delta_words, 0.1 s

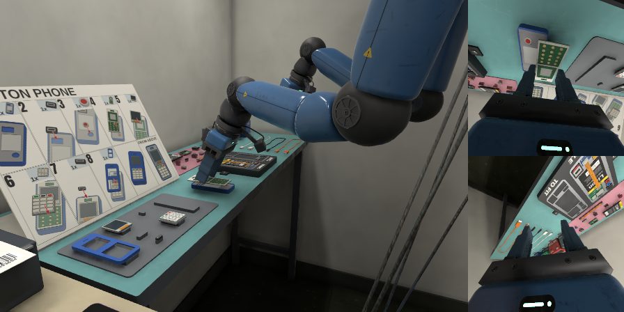R 162 123 991, -30 91 30, -89 -15 -44, 58. L -68 235 720, -41 90 16, -36 0 -93, 41. Base. Camera 284, 0 25 97, 100 -1 0

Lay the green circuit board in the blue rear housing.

R right 0 L right 4 down 4 away 22 tipaway 0 close 2 B500500500
